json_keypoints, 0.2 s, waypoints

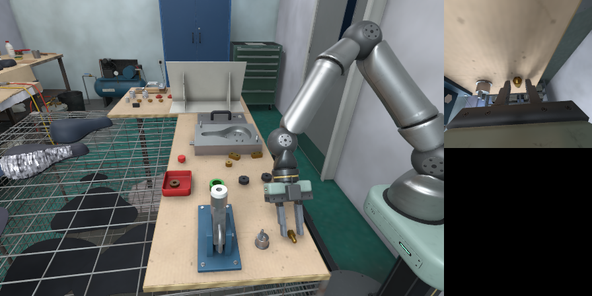R 454 94 20, -4 60 -80, -100 -7 0, 31. Base. Camera 671 506 494, -8 -87 -49, -100 8 2
{"arm": {"points": [459.0, 21.7, 116.0, 479.7, 96.1, 20.5, 428.4, 92.4, 20.4]}, "base": [0.0, 0.0, 0.000]}

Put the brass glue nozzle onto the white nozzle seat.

{"arm": {"points": [459.4, 21.8, 112.6, 480.1, 96.0, 17.0, 428.9, 92.3, 16.8]}, "base": [0.0, -0.2, 0.000]}
